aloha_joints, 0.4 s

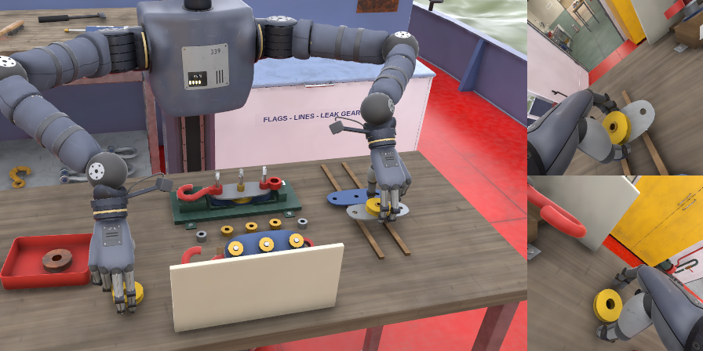R joints 102 50 -118 90 -117 49 -117, 647 -303 22, 0 0 -100, 99 -14 0, 76, tips 15 1 124, 23 92 126, 6 93 125, -10 40 66, -22 39 60. L joints 93 56 -100 101 62 -55 49, 608 257 55, 2 0 -100, -99 11 -2, 54, tips 15 -11 125, 24 -80 125, 6 -80 125, -10 -43 56, -22 -42 51. Torso joints 639. Base. Camera 1387 -341 734, -78 32 -54, 35 93 4
[1.628, 0.977, -1.738, 1.767, 1.089, -0.959, 0.861, 0.56, 0.015, -0.011, 0.125, 0.024, -0.080, 0.125, 0.006, -0.080, 0.125, -0.010, -0.043, 0.056, -0.022, -0.042, 0.051, 1.772, 0.869, -2.057, 1.573, -2.043, 0.849, -2.038, 0.79, 0.015, 0.001, 0.124, 0.023, 0.092, 0.126, 0.006, 0.093, 0.125, -0.010, 0.040, 0.066, -0.022, 0.039, 0.060, 0.639, 0.000, 0.000, 0.000]

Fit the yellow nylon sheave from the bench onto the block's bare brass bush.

[1.630, 0.977, -1.737, 1.769, 1.089, -0.962, 0.861, 0.41, 0.018, -0.041, 0.118, 0.023, -0.064, 0.123, 0.005, -0.065, 0.122, -0.010, -0.042, 0.056, -0.021, -0.042, 0.051, 1.759, 0.869, -2.059, 1.575, -2.060, 0.840, -2.024, 0.78, 0.015, 0.004, 0.124, 0.023, 0.091, 0.126, 0.006, 0.091, 0.125, -0.010, 0.040, 0.066, -0.021, 0.039, 0.060, 0.639, 0.000, 0.000, 0.000]
